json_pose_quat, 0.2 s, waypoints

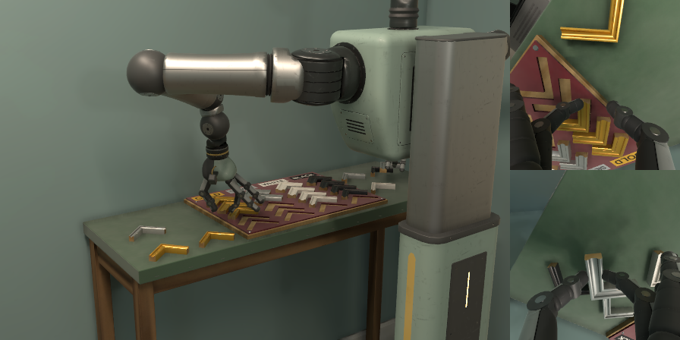R 493 -458 59, 6 9 -99, -70 72 3, 16, tips 0 -17 144, 23 90 139, 0 16 146, -23 90 140. L 441 248 59, 5 -11 -99, 73 69 -3, 31, tips 0 25 145, 23 -100 132, 0 -23 147, -23 -101 130. Base. Camera -981 1088 636, 80 -53 -28, -56 -83 -1
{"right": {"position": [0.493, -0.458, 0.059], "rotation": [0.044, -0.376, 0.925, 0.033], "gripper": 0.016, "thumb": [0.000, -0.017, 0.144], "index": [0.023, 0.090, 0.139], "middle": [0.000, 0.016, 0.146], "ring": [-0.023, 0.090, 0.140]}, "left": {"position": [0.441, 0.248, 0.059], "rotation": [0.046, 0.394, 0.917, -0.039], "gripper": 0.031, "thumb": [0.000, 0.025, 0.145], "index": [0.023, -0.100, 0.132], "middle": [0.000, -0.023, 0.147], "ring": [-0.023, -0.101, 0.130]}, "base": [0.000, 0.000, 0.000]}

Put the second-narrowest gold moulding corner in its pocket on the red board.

{"right": {"position": [0.489, -0.410, 0.059], "rotation": [0.042, -0.376, 0.925, 0.038], "gripper": 0.001, "thumb": [0.000, 0.002, 0.136], "index": [0.023, 0.086, 0.142], "middle": [0.000, -0.013, 0.131], "ring": [-0.023, 0.089, 0.140]}, "left": {"position": [0.430, 0.280, 0.058], "rotation": [0.044, 0.395, 0.917, -0.038], "thumb": [0.000, 0.024, 0.145], "index": [0.023, -0.102, 0.129], "ring": [-0.023, -0.102, 0.129]}}
